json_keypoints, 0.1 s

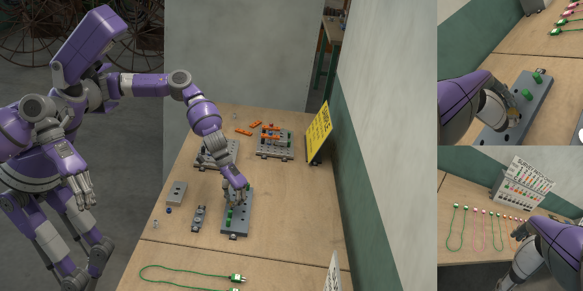R 375 -406 318, 0 0 -100, 92 -38 0, 96, tips 15 -12 123, 21 106 124, 4 106 125, -13 107 122. L 660 65 53, 0 0 -100, -94 35 0, 12, tips 16 -33 124, 24 -59 125, 6 -60 126, -10 -40 62. Base. Camera 939 -1139 954, -24 84 -48, 95 31 7
{"right": {"points": [375.0, -406.9, 438.3, 321.7, -384.3, 318.3, 428.8, -428.6, 318.3], "thumb": [15.0, -12.1, 123.1], "index": [21.1, 105.7, 124.2], "middle": [4.0, 106.3, 125.3], "ring": [-12.5, 106.7, 121.6]}, "left": {"points": [660.3, 65.6, 173.1, 645.2, 70.9, 53.2, 675.2, 59.9, 53.1], "thumb": [15.8, -32.7, 124.1], "index": [24.0, -59.2, 124.8], "middle": [5.7, -60.0, 125.8], "ring": [-9.9, -39.9, 61.8]}, "base": [0.0, 0.0, 0.000]}

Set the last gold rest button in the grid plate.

{"right": {"points": [374.7, -406.8, 438.4, 321.4, -384.1, 318.4, 428.5, -428.5, 318.4]}, "left": {"points": [647.4, 102.4, 186.3, 637.9, 106.1, 66.4, 656.4, 98.4, 66.3], "thumb": [15.6, -43.7, 121.1], "index": [23.1, -54.8, 123.4], "middle": [5.7, -52.7, 122.9], "ring": [-9.9, -39.8, 59.5]}}
